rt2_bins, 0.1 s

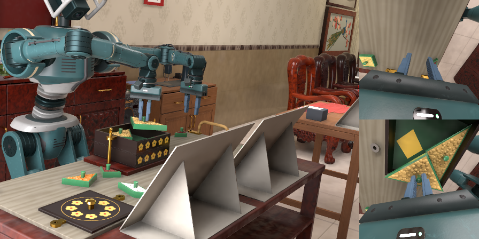R 419 54 1010, 0 0 -100, -87 -49 0, 14. L 434 363 1002, -1 -1 -100, -100 1 1, 40. Base. Camera 1483 -1350 1406, -53 82 -22, 83 56 9

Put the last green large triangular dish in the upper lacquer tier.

0 128 128 125 128 128 128 254 128 128 128 128 128 128 163 128 128 128
